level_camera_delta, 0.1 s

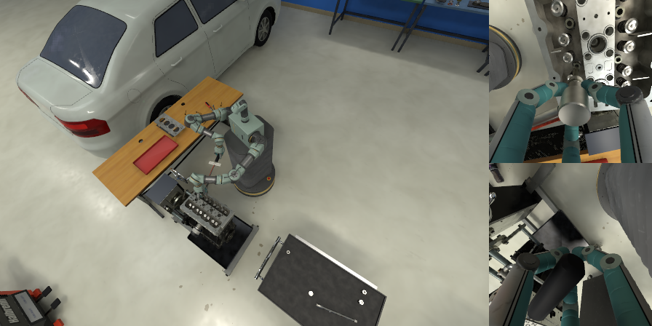R -370 1604 995, -16 98 -14, 96 12 -26, 4, tips 0 -10 147, 9 6 147, -9 5 146. L -477 1534 607, -5 99 -9, -27 -10 -96, 15, tips 0 24 145, 11 -5 146, -9 -3 145. Base. Camera 2515, -7 87 49, 100 9 0

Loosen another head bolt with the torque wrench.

R500503499500501500496t500502498i500499500m500495499 L500503499500500500512t499465477i472524473m528523472 B500500500
